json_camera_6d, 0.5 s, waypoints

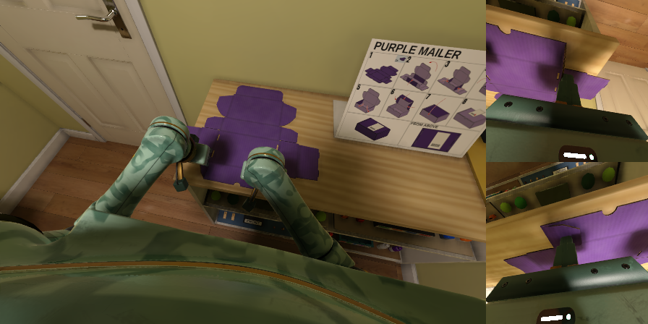R 61 49 597, 8 16 98, -97 -20 11, 0. L -133 -10 581, 7 15 99, -98 -19 10, 0. Base. Camera 570, 0 -48 -88
{"right": {"position": [0.061, 0.049, 0.597], "rotation": [-0.216, 0.966, -0.142, -0.973, -0.200, 0.114], "gripper": 0.000}, "left": {"position": [-0.133, -0.010, 0.581], "rotation": [-0.204, 0.969, -0.136, -0.976, -0.191, 0.101], "gripper": 0.000}, "base": [0.000, 0.000, 0.000]}

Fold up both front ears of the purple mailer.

{"right": {"position": [0.060, 0.051, 0.601], "rotation": [-0.216, 0.965, -0.147, -0.973, -0.201, 0.109], "gripper": 0.000}, "left": {"position": [-0.091, 0.013, 0.607], "rotation": [-0.198, 0.970, -0.140, -0.977, -0.185, 0.106], "gripper": 0.000}, "base": [0.000, 0.000, 0.000]}
